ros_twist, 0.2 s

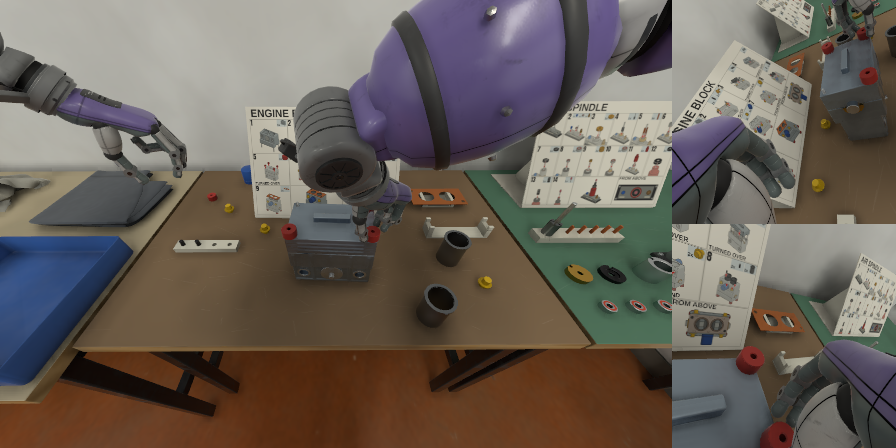R 458 -66 977, -1 -1 -100, 67 -74 0, 29, tips 15 24 125, 23 68 125, 6 68 125, -11 43 56. L 537 322 1042, 0 0 -100, -50 86 0, 38, tips 15 -21 124, 23 -73 126, 7 -74 125, -10 -40 66. Base. Head 0 45. Camera 182 0 1264, 71 0 -71, 0 -100 0

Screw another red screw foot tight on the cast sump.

right_twist: {linear: {x: 0.000, y: 0.006, z: -0.002}, angular: {x: 0.02, y: 0.00, z: 1.93}}
right_gripper: {position: 0.029}
right_thumb: {thumb_x: -0.002, thumb_y: 0.000, thumb_z: -0.005}
right_index: {index_x: 0.000, index_y: 0.000, index_z: 0.000}
right_middle: {middle_x: 0.000, middle_y: 0.000, middle_z: 0.000}
right_ring: {ring_x: 0.000, ring_y: 0.000, ring_z: 0.000}
left_twist: {linear: {x: 0.000, y: 0.000, z: 0.000}, angular: {x: 0.00, y: 0.00, z: 0.00}}
left_gripper: {position: 0.038}
left_thumb: {thumb_x: 0.000, thumb_y: 0.000, thumb_z: 0.000}
left_index: {index_x: 0.000, index_y: 0.000, index_z: 0.000}
left_middle: {middle_x: 0.000, middle_y: 0.000, middle_z: 0.000}
left_ring: {ring_x: 0.000, ring_y: 0.000, ring_z: 0.000}
cmd_vel: {linear: {x: 0.000, y: 0.000}, angular: {z: 0.00}}
head: {pan: 0.00, tilt: 0.00}
